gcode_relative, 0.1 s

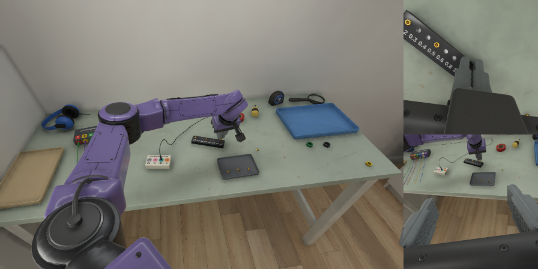R 388 -69 371, 28 86 -43, 94 -33 -5, 94. L 594 430 49, 16 30 -94, 88 -47 0, 6. Camera 109 58 619, 52 51 -69, 70 -71 0

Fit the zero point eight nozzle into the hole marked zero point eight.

T2 G91 G1 X-4.0 Y5.8 Z-1.4 A0.0 B0.0 C0.0 S3.7
